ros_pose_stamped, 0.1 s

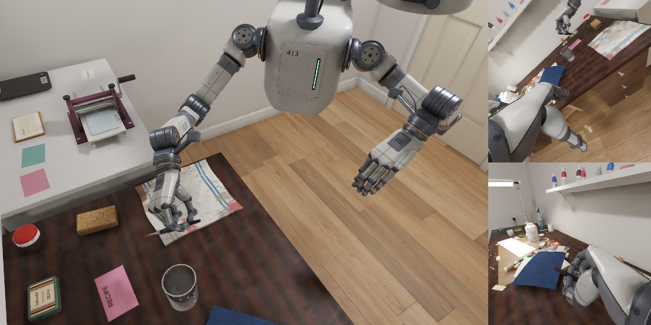R 647 -164 209, 31 62 -72, 95 -19 24, 0, tips 17 35 106, 19 53 108, 6 45 63, -10 42 56, -22 42 51. L 398 240 236, 0 1 -100, -69 72 1, 96, tips 15 12 123, 21 -106 124, 4 -106 125, -13 -107 122, -28 -104 102. Camera 1009 53 826, -69 -17 -71, -25 97 1
right_pose: {position: {x: 0.6472, y: -0.1641, z: 0.2088}, orientation: {x: -0.690, y: -0.620, z: -0.347, w: 0.137}}
right_gripper: {position: 0.0000}
right_thumb: {thumb_x: 0.0173, thumb_y: 0.0351, thumb_z: 0.1060}
right_index: {index_x: 0.0188, index_y: 0.0533, index_z: 0.1084}
right_middle: {middle_x: 0.0062, middle_y: 0.0449, middle_z: 0.0628}
right_ring: {ring_x: -0.0104, ring_y: 0.0424, ring_z: 0.0559}
right_little: {little_x: -0.0221, little_y: 0.0420, little_z: 0.0510}
left_pose: {position: {x: 0.3979, y: 0.2397, z: 0.2357}, orientation: {x: -0.374, y: 0.927, z: 0.004, w: 0.000}}
left_gripper: {position: 0.0960}
left_thumb: {thumb_x: 0.0151, thumb_y: 0.0120, thumb_z: 0.1231}
left_index: {index_x: 0.0211, index_y: -0.1057, index_z: 0.1242}
left_middle: {middle_x: 0.0040, middle_y: -0.1062, middle_z: 0.1253}
left_ring: {ring_x: -0.0125, ring_y: -0.1069, ring_z: 0.1215}
left_little: {little_x: -0.0281, little_y: -0.1044, little_z: 0.1022}

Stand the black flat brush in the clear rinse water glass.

right_pose: {position: {x: 0.6711, y: -0.1574, z: 0.2251}, orientation: {x: -0.717, y: -0.559, z: -0.389, w: 0.149}}
right_thumb: {thumb_x: 0.0182, thumb_y: 0.0415, thumb_z: 0.1030}
right_index: {index_x: 0.0202, index_y: 0.0453, index_z: 0.1033}
right_middle: {middle_x: 0.0061, middle_y: 0.0447, middle_z: 0.0627}
right_ring: {ring_x: -0.0106, ring_y: 0.0426, ring_z: 0.0556}
right_little: {little_x: -0.0217, little_y: 0.0419, little_z: 0.0509}
